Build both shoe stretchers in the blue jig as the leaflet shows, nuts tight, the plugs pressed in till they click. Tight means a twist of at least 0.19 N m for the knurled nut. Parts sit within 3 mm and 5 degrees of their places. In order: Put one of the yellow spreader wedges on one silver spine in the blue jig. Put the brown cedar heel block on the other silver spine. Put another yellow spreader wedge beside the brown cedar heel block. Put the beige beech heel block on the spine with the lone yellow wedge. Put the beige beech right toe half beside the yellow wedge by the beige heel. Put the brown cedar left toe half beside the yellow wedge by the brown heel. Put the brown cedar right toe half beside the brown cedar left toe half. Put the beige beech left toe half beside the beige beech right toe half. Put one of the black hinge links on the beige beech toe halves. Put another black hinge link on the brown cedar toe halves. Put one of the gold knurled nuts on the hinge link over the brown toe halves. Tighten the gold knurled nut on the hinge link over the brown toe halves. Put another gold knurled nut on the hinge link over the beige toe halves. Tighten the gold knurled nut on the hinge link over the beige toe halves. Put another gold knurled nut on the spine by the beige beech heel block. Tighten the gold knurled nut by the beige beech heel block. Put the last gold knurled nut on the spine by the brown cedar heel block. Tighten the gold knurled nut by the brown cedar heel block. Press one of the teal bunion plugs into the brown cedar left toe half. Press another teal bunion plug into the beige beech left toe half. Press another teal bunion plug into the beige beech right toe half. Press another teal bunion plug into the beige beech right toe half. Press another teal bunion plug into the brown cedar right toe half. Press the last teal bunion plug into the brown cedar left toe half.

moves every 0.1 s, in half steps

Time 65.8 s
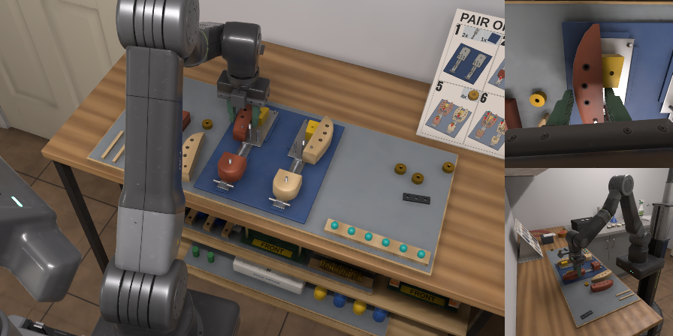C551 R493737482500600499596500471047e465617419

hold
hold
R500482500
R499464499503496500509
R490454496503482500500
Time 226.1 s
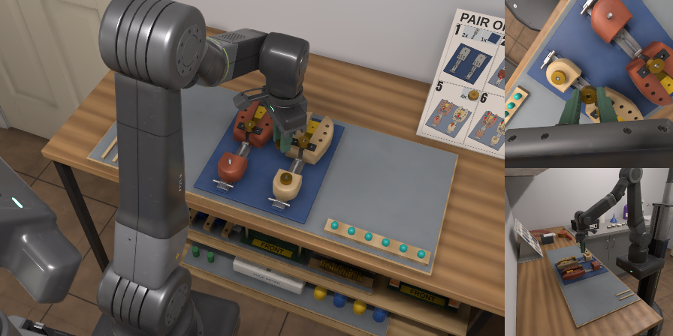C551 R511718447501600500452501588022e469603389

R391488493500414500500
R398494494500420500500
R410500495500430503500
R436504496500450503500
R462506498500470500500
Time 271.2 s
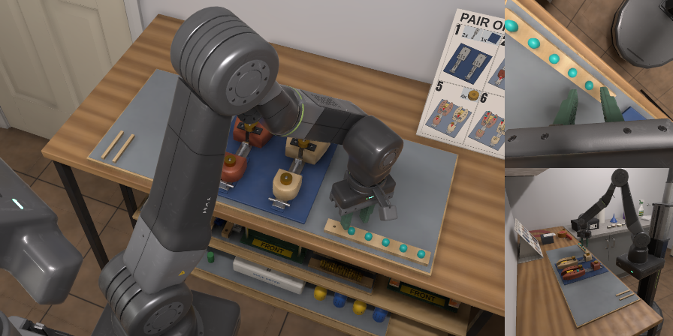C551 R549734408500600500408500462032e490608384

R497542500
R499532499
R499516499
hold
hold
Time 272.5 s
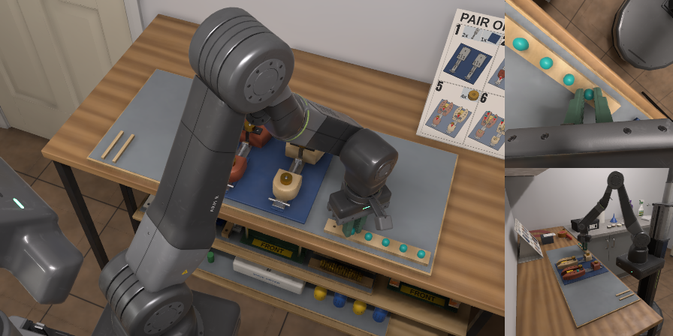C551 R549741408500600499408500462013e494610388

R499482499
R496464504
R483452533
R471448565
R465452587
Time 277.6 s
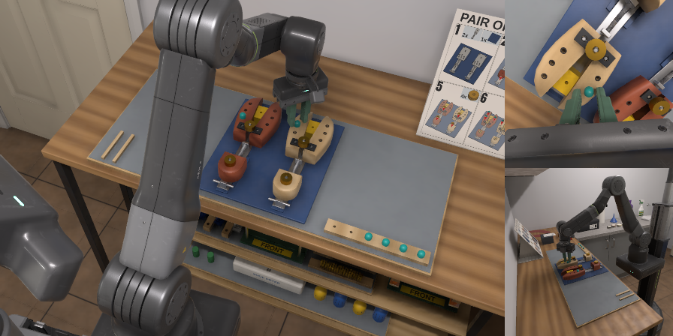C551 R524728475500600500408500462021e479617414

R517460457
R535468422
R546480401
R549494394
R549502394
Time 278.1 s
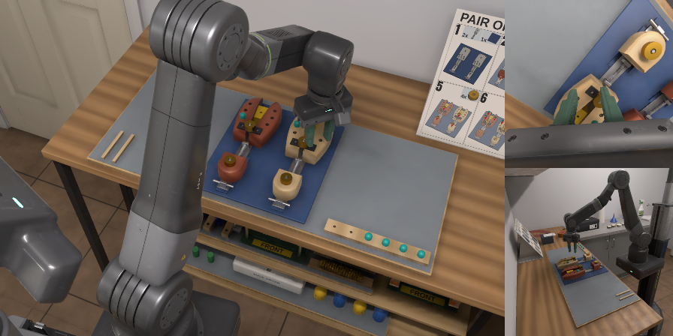C551 R535723452500600501408500462032e481610400

R549506394
R548508393
R548512393
R548514393
R548518395
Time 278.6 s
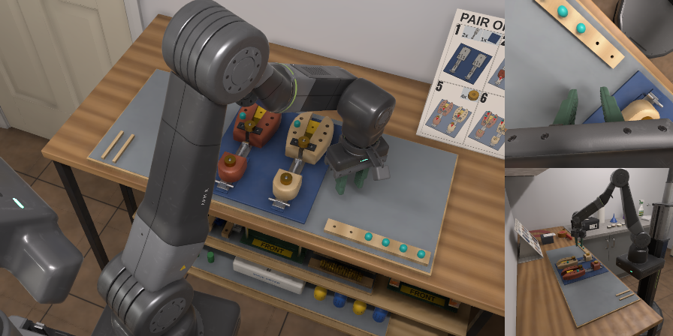C551 R549726422500600501408500462032e487608389

R544520403
R539522414
R528520439
R516514461
R506506481
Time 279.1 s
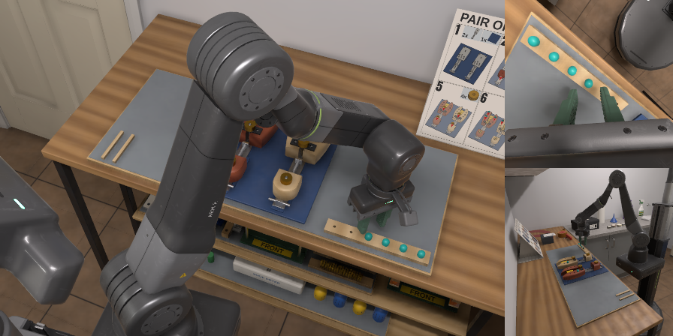C551 R557732404500600501408500462032e494609383

hold
hold
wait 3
R499500501
hold
R497498500
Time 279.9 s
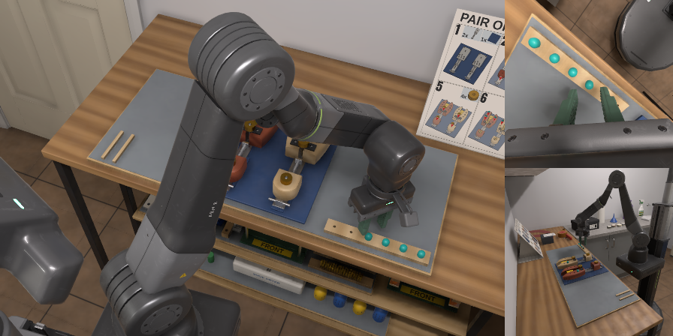C551 R558732405500600500408500462032e494609383

hold
hold
R497520500
R497540500
R497542500
R499530499
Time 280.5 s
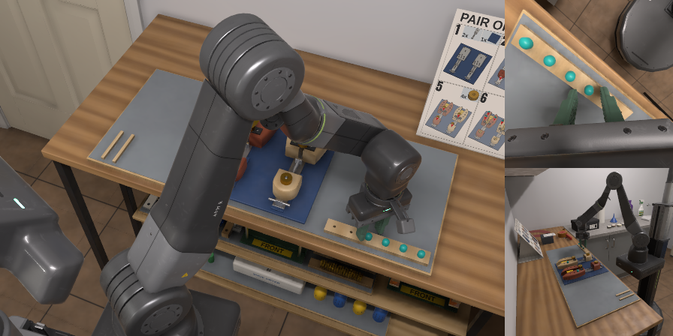C551 R558739405500600500408500462032e498611386

R497516497
hold
R497500500
R497498500499500499467
hold
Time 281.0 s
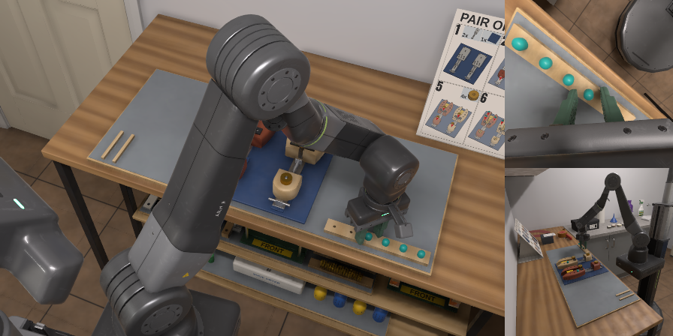C551 R557741405500600500408500462032e499612387

R497498500500500500500
hold
hold
hold
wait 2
R499480501
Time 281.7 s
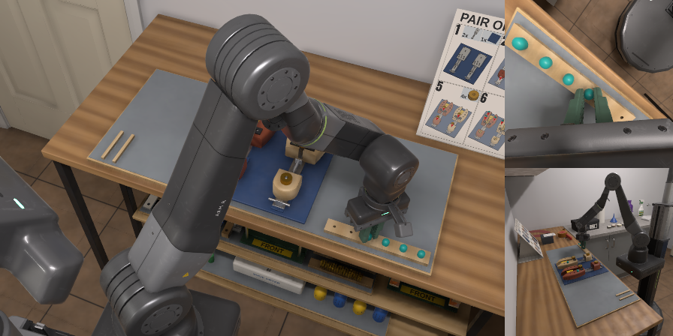C551 R557740405500600500408500462013e499612387

R495460509500502500500
R485448540500510500500
R476446578500518500500
R470454602500522500500
R468464611500524500500
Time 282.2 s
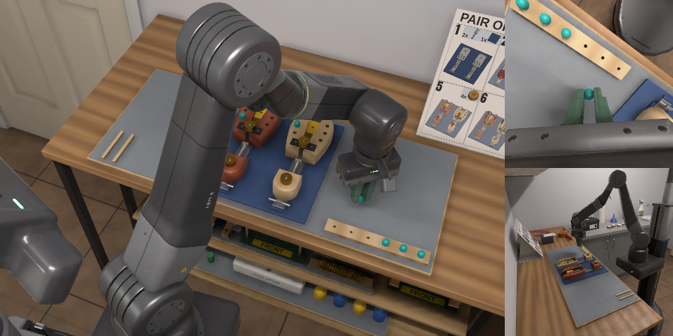C551 R552727423500600499403500475013e491609389

R467472612500526500500
R467476612501526501500
R467480612503526500500
R467486612503526500500
R468496608500526500500
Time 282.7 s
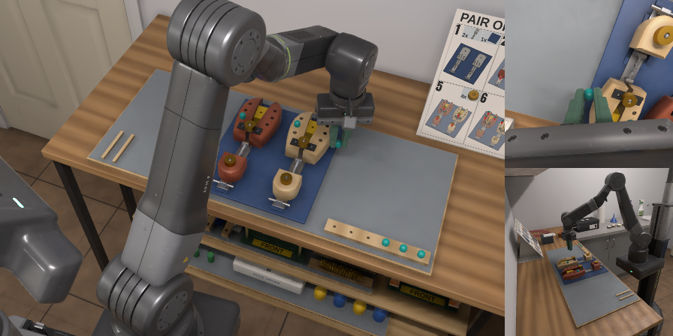C551 R544722455500600500400500500013e486612401

R473502596500522500500
R478508569501516501500
R485508540503510500500
R494506516
R497500503
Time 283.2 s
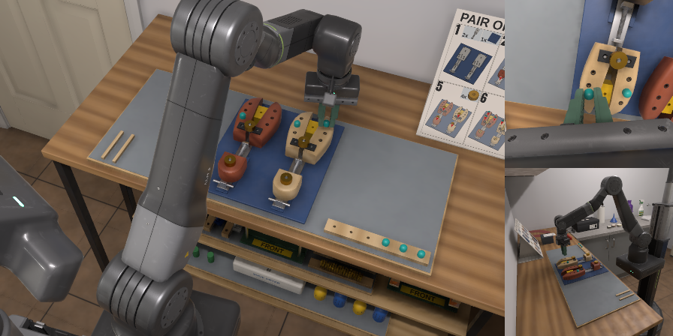C551 R540724469500600500401500511013e486617411

R499498499
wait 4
R500498497
hold
hold
hold
R497508497
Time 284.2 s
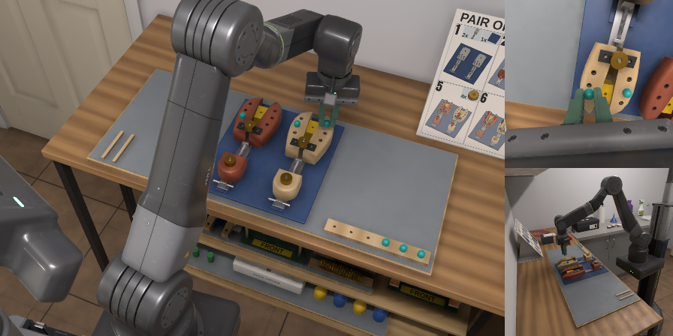C551 R540724469500600500401500511013e486617411

R497518497
R499522499
R499518499
R499514499
R499510499
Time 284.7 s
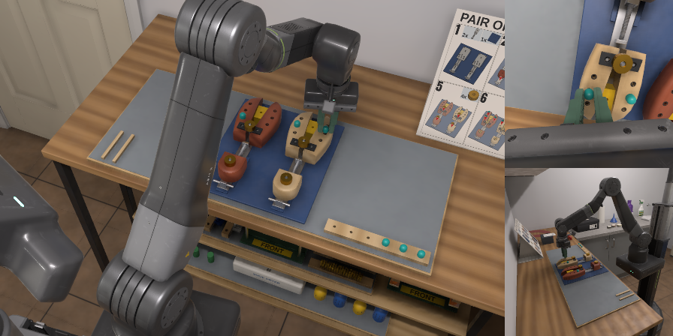C551 R540729468500600500401500511013e487619412

R499508499
R499510499
R499514499
R499516499
R499518499
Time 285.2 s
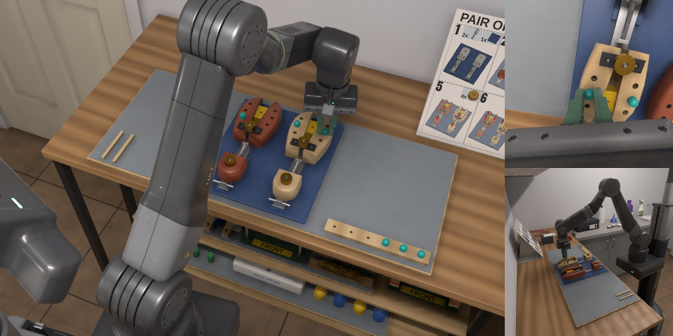C551 R540732469500600500401500511014e488620414

R499516499
hold
hold
R499510499
R499506499
R499500499
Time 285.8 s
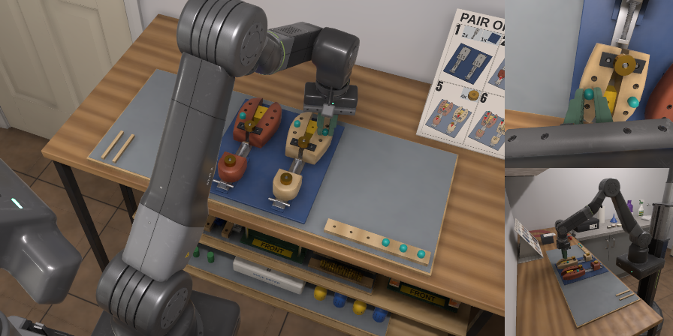C551 R540732469500600500401500511013e488620414

R499498499
R499496499
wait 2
R499496499500500500510
R499496499500500500508
hold
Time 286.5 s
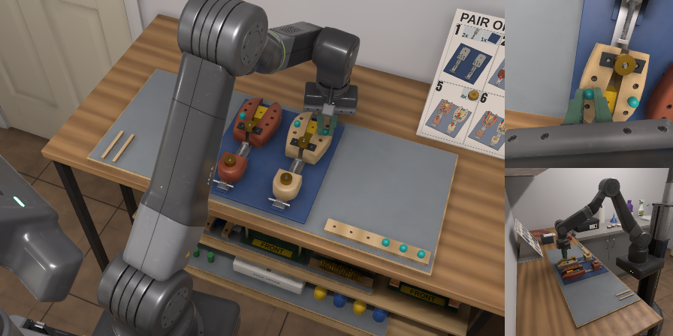C551 R540731469500600500401500511023e488620413

hold
hold
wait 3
R497482497
R502466491500500500511
R519460464500494500500
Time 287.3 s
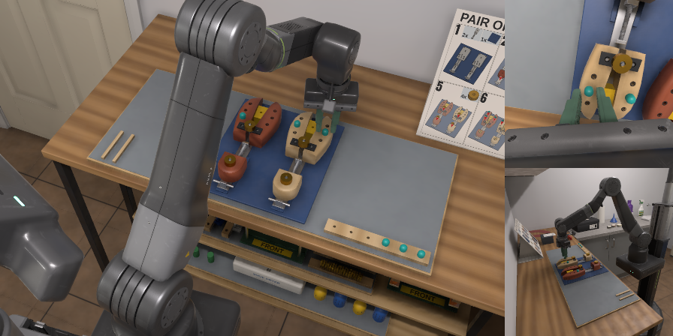C551 R540728468500600500401500511021e487618412

R536466433500488500500
R549478412500484500500
R554492404500482500500
R556500402500480500500
R553502402500480500500
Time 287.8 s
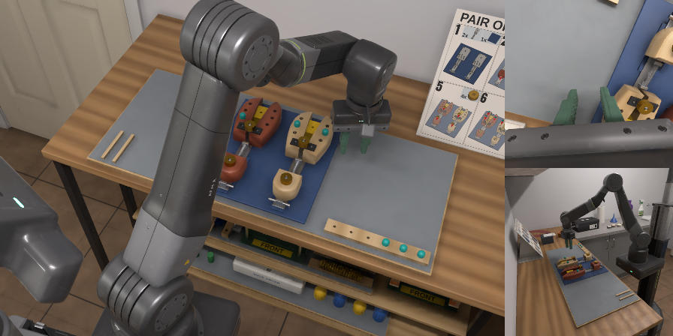C551 R554723445500600500400500495032e491613399

R553504402499482499500
R554508401499482499500
R554510404500480500500
R554512404500480500500
R553514402499482499500
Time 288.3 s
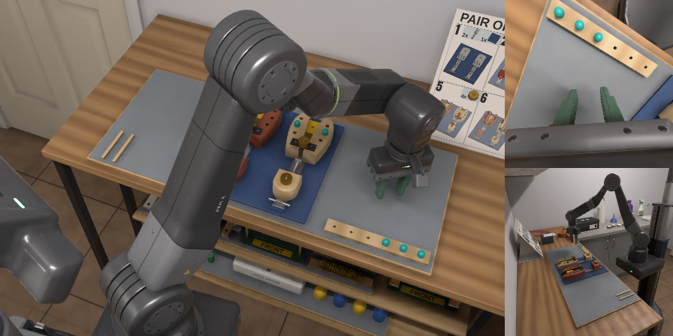C551 R569726418499600500403499477032e500613389

R551516404499482499500
R546518412499482499500
R541518424499486499500
R530516446500490500500
R518512468500494500500
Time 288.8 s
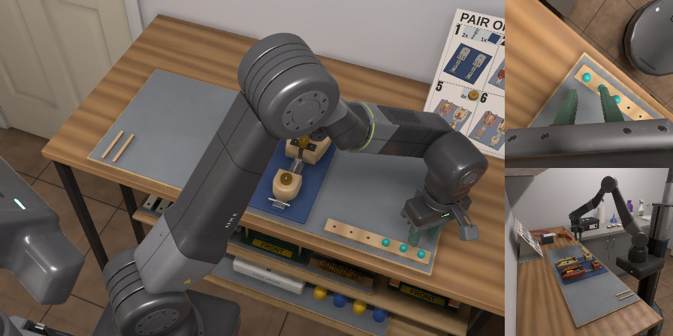C551 R581731396499600500407500463032e509616382

R506506484
hold
hold
hold
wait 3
R497498503
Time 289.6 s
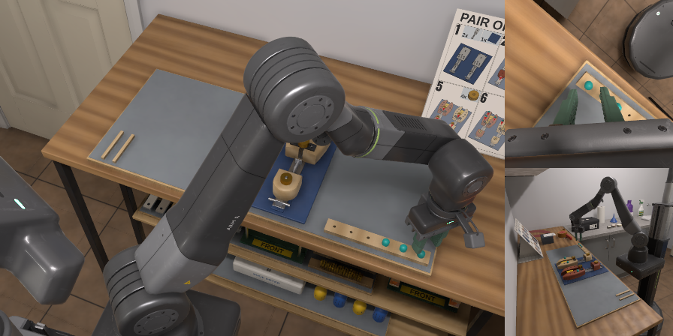C551 R583732394500600500407500462032e510617381

hold
hold
hold
R497520497501498499500
R497540497
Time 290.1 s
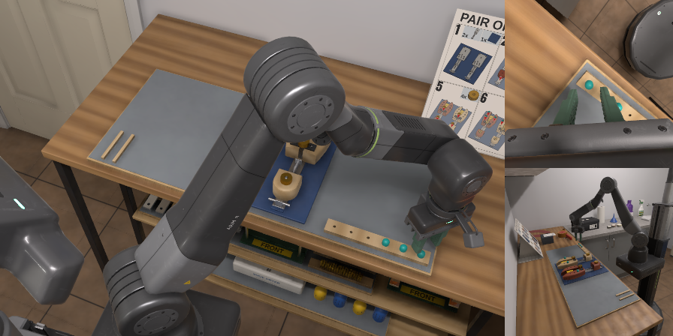C551 R582734394500600500408500462032e511617382

R499542499
R499532501
R497516500
hold
hold
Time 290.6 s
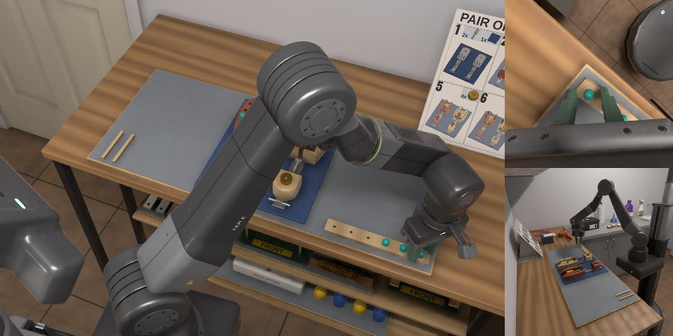C551 R582741394500600500408500461032e514620383

R499498499500500500467
hold
hold
hold
hold
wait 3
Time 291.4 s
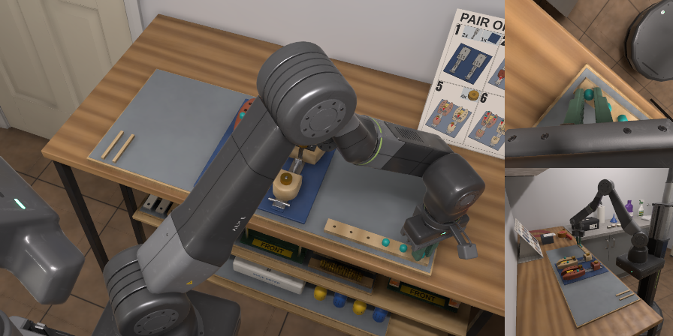C551 R582741394500600500408500461013e514620383

R497482500
R493462507500502500500
R477452538500508500500
R461454570500514500500
R451460591500516500500
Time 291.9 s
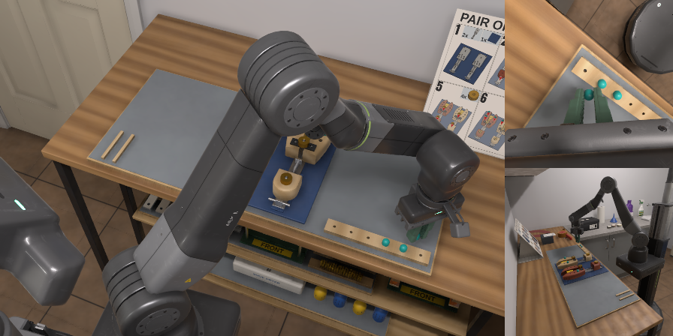C551 R578732402500600500406500467013e507616385

R447468598500518500500
R447474601500518500500
R447478601500518500500
R445480601501518501500
R446482602503518500500
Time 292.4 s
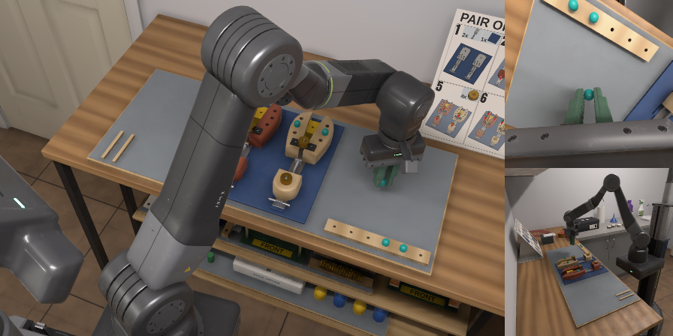C551 R564725431500600499401500484013e497614395

R445484601501520499500
R445486601500520500500
R445492601501518501500
R446496602501518501500
R450500595500518500500
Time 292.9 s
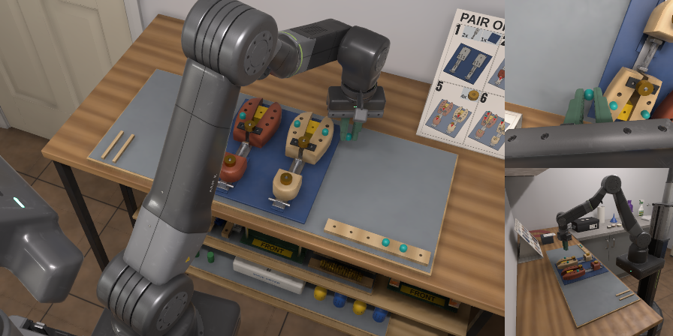C551 R549722460500600500400500502013e490616406

R454504582500516500500
R466508559503510500500
R479508535503506500500
R491504516
hold
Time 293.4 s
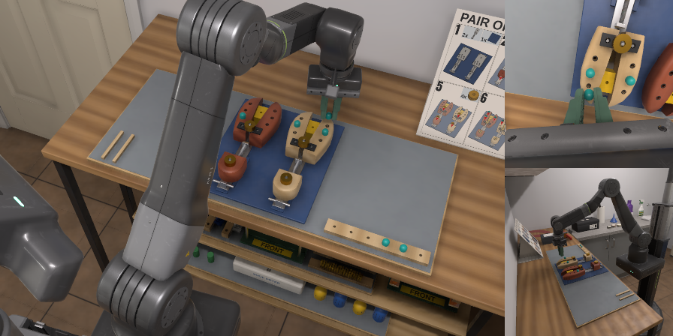C551 R542724474500600500401500511013e487620414

hold
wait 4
R498498496
hold
hold
hold
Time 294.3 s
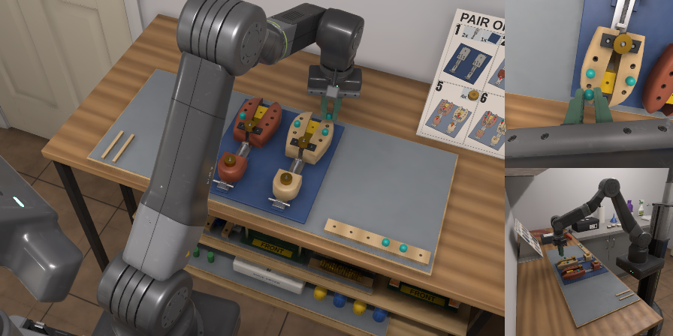C551 R542724474500600500401500511013e487620414

R499508499
R499518499
R500522500
R499518499
R499512499
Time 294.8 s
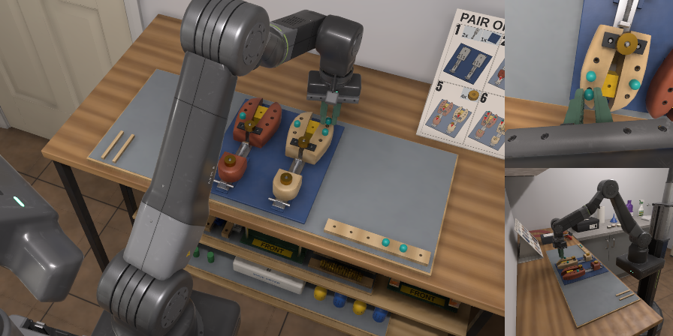C551 R542729474500600500401500511013e488621416

R499508499
R499508499
R499512499
R499514499
R499518499
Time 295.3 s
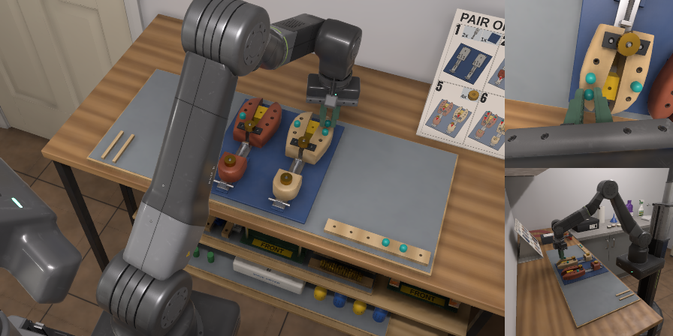C551 R542731474500600500401500511013e489622417

R499518499
R499520499
R499516499
hold
hold
R499510499
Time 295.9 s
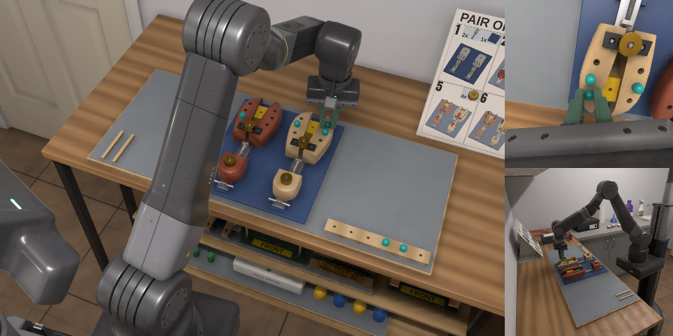C551 R542732474500600500401500511013e489623417

R499506499
R499500499
R499498499
R499496499
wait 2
R499496499500500500510
R499496499500500500508
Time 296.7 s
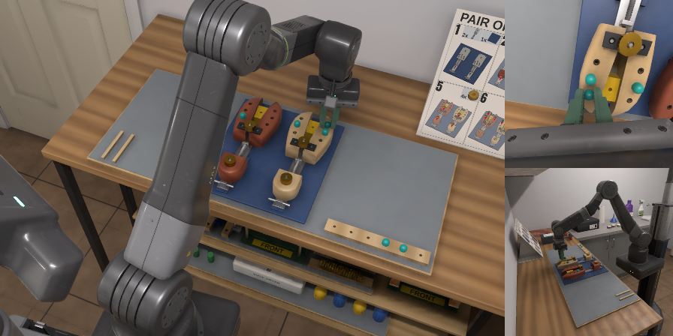C551 R542732474500600500401500511013e489622417

hold
hold
hold
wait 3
R498480496
R502460489500500500511
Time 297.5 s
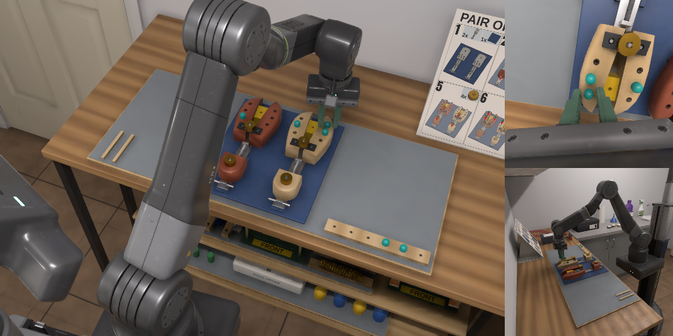C551 R542730474500600500401500511021e489622416

R519458452500492500500
R535468413500484500500
R544482394500480500500
R546494388500478500500
R548502387500478500500
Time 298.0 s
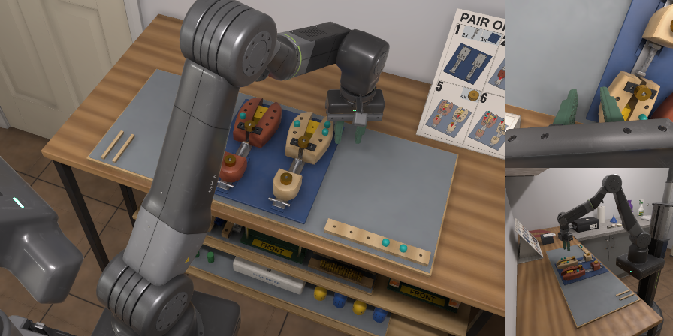C551 R551723452500600500400500497032e490614402

R546504386500478500500
R546508386499478499500
R546512386499478499500
R546514386499480499500
R546516388499480499500
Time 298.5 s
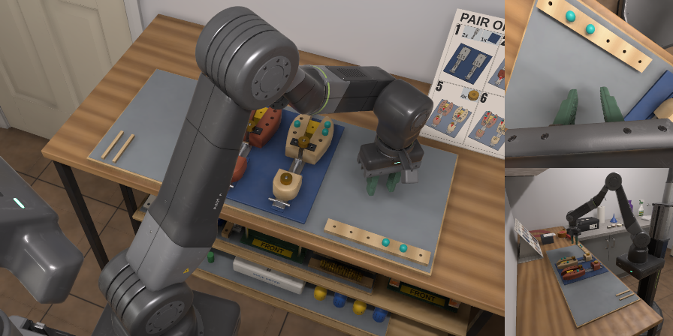C551 R565726420500600500403500476032e497612390

R542520396500480500500
R539522406500482500500
R527518431499486499500
R515514457499492499500
R505508480
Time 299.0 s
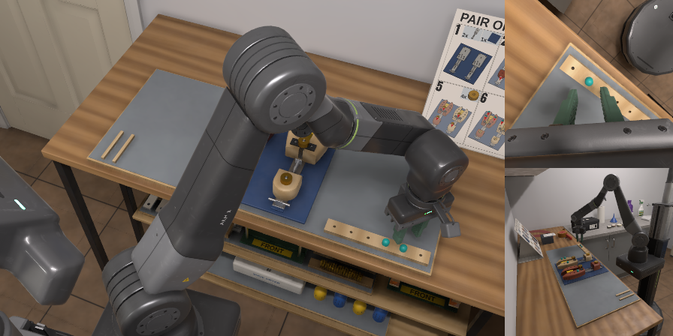C551 R574731398500600500407500462032e504613382

hold
hold
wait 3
R499498501
hold
R497498500
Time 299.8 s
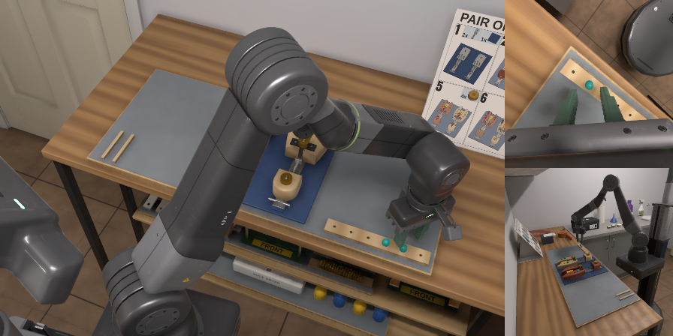C551 R574732398500600500407500462032e505614382

hold
hold
R497520500500498500500
R497540500
R497542500
R497530500
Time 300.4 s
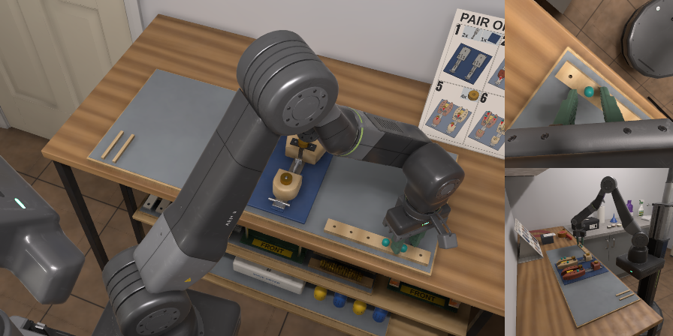C551 R574739398500600500408500461032e508616384

R497516500
hold
hold
R499498499500500500467
hold
hold
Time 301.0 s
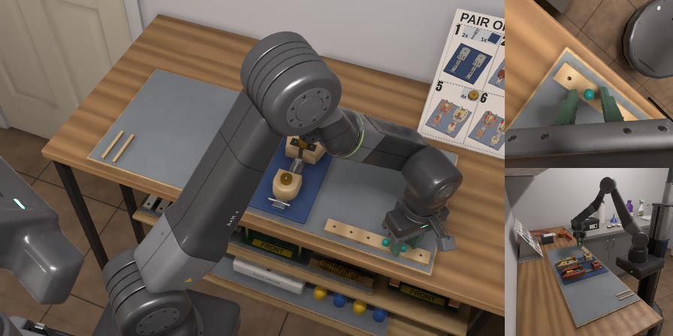C551 R574741398500600500408500461022e510617385

hold
hold
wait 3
R496480502
R491462508
R469454534
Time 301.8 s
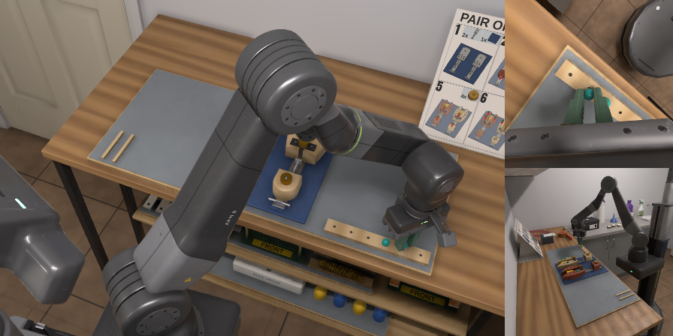C551 R573737399500600500408500461013e507615384

R447454565
R434460583
R428468589
R427474590
R427478590
